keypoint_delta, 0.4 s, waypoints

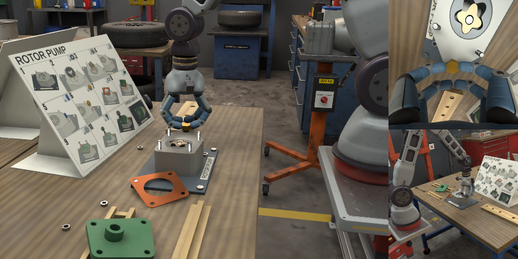R -22 334 933, -1 100 0, -98 -1 -19, 19, tips 18 -18 132, 18 16 131, -18 9 128, -18 -9 128. Base. Camera 405, 0 34 94, 100 -1 0

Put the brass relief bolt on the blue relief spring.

R517500494484501469513501533t500502499i500498500m500500500r500501500
